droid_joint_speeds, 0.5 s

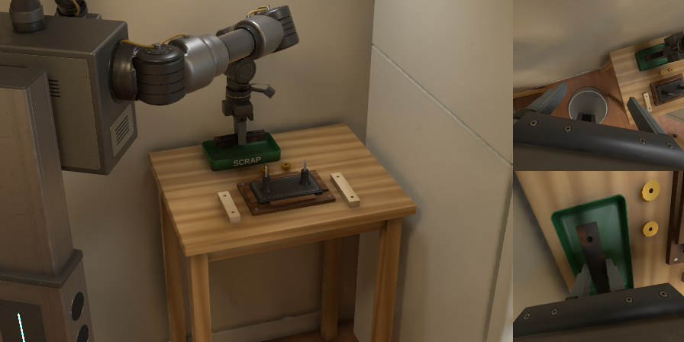R joints 89 29 -115 78 -65 4 19, 581 -289 861, 0 -1 -100, -86 -51 1, 27. L joints 162 -8 -117 135 -31 16 -130, 336 19 1171, 34 0 -94, 1 -100 0, 110. Torso joints 781. Base. Camera -1361 -798 1930, 84 20 -51, 23 -97 -1

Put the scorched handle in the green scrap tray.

[-0.14, -0.05, -0.02, -0.14, 0.11, -0.04, -0.07, 0.81, 0.00, 0.00, 0.00, 0.00, 0.00, 0.00, 0.00, 0.00, 0.000, 0.000, 0.000, 0.000]
